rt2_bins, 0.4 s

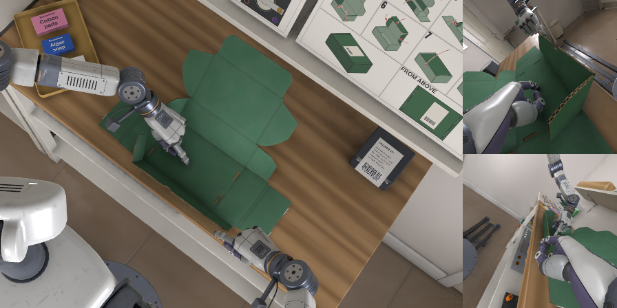R 371 -246 887, 3 30 -95, 13 95 30, 0, tips 32 78 94, 28 109 122, 5 41 64, -10 37 59, -22 38 54. L 489 62 862, 0 -9 -100, -2 100 -9, 0, tips 32 -78 94, 29 -114 120, 5 -40 64, -10 -38 59, -22 -37 55. Base. Camera 64 -320 2385, 31 15 -94, 60 -80 7

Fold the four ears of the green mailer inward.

0 162 129 136 128 128 128 255 128 128 128 128 128 128 128 128 128 128 128 128 128 128 128 128 127 128 128 128 128 255 128 128 128 128 131 128 128 128 128 128 128 128 128 128 128 128 128 128
